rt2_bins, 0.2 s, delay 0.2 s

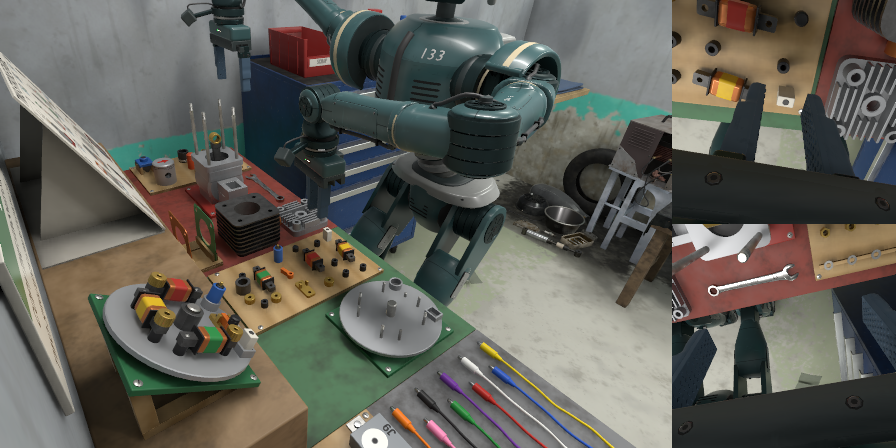R 356 -322 259, 0 0 -100, 0 -100 0, 110. L 368 38 95, 0 0 -100, -10 -100 0, 28. Base. Camera 805 614 525, -54 -64 -54, -78 62 5

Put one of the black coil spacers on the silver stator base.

0 128 128 128 128 128 128 0 129 128 116 128 128 128 203 128 128 128
